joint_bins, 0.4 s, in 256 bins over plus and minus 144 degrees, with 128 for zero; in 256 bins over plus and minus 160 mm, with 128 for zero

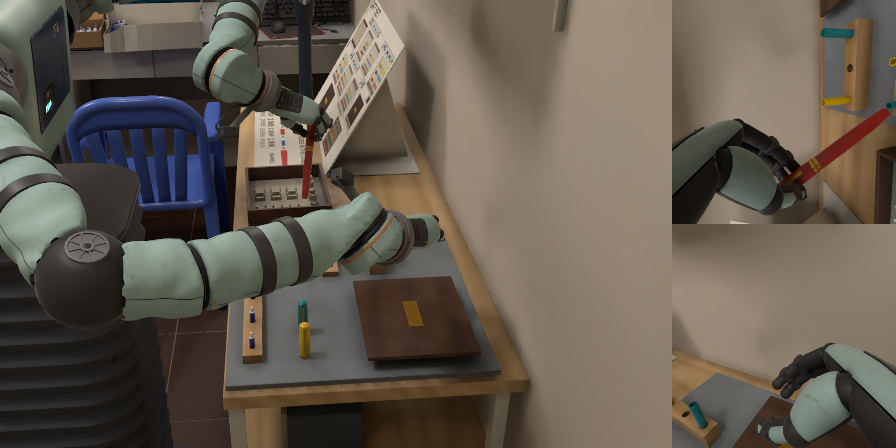R joints 44 62 -42 86 122 -42 27, 563 -213 151, -9 77 -63, 99 13 1, 30, tips 12 18 105, 20 60 105, 6 60 106. L joints 99 36 -97 118 90 -129 121, 460 97 182, 24 64 -73, -95 30 -5, 8, tips 13 -28 105, 20 -49 106, 5 -48 105. Torso joints 286. Base. Camera 391 -1082 661, 8 87 -48, 100 -9 0

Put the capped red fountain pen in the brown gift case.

131 121 125 122 128 119 118 94 128 128 128 128 128 128 128 128 128 112 152 140 140 121 150 121 0 128 128 128 128 128 128 128 128 128 128 128 128 128
